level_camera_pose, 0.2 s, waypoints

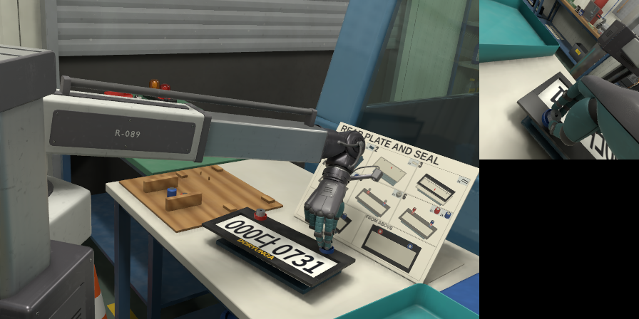R 245 564 1071, 3 100 -4, -51 -2 -86, 14, tips 14 32 122, 23 62 123, 6 60 123, -8 29 64, -17 31 56. Base. Camera 1444, 3 34 94, 100 -8 0
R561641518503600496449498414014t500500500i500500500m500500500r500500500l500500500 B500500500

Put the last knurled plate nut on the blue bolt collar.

R561641518503600496451498413000t501501500i500499499m500499499r500499500l501500501 B500501500
